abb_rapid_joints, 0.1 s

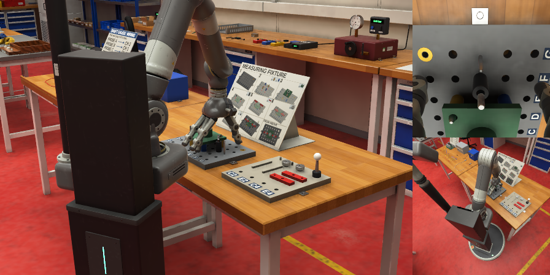R joints 22 24 21 119 -24 46 -151, 514 -25 56, -1 1 -100, -83 56 2, 151, tips 0 -88 178, 30 124 157, 0 86 179, -30 123 158. Torso joints 732. Base. Camera -1105 -778 674, 85 42 -32, 44 -90 -3
MoveAbsJ [21.6,24.2,20.6,119.5,-23.8,45.5,-151.3], vmax, fine, tool0;
g_MoveTo 150.7;
Set_thumb [0.0,-87.7,178.0];
Set_index [30.3,124.1,157.3];
Set_middle [0.0,86.3,179.4];
Set_ring [-30.3,122.8,158.4];
Set_torso [732.5];
Set_base [0.0,0.0,0.0];

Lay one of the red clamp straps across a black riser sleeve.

MoveAbsJ [21.6,24.1,20.6,119.4,-23.8,45.6,-151.3], vmax, fine, tool0;
g_MoveTo 152.3;
Set_thumb [0.0,-90.6,175.5];
Set_index [30.3,124.4,157.1];
Set_middle [0.0,87.6,177.7];
Set_ring [-30.3,125.0,156.6];
